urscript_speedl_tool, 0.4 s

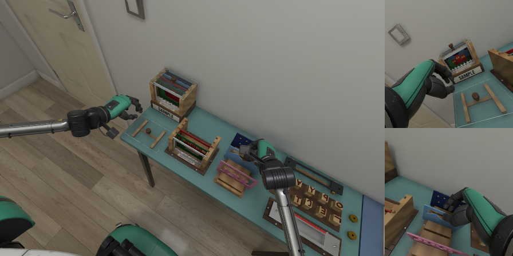R 260 604 291, -20 94 27, 54 -13 83, 10, tips 15 34 124, 24 59 126, 6 60 125, -10 41 66, -21 39 60. L -165 598 441, 35 88 32, -40 45 -80, 10, tips 15 -34 124, 24 -59 125, 6 -59 125, -10 -40 66, -21 -39 60. Base. Camera 726, 7 84 54, 100 -9 0

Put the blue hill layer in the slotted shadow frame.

speedl(in_tool([-0.008, -0.002, 0.023, 0.00, 0.00, 0.00]), a=5) # right
rq_move(228) # right
set_thumb([0.000, 0.000, 0.000]) # right
set_index([0.000, 0.000, 0.000]) # right
set_middle([0.000, 0.000, 0.000]) # right
set_ring([0.000, 0.000, 0.000]) # right
set_little([0.000, 0.000, 0.000]) # right
speedl(in_tool([0.000, 0.000, 0.000, 0.00, 0.00, 0.00]), a=5) # left
rq_move(229) # left
set_thumb([0.000, 0.000, 0.000]) # left
set_index([0.000, 0.000, 0.000]) # left
set_middle([0.000, 0.000, 0.000]) # left
set_ring([0.000, 0.000, 0.000]) # left
set_little([0.000, 0.000, 0.000]) # left
set_base([0.000, 0.000, 0.000])
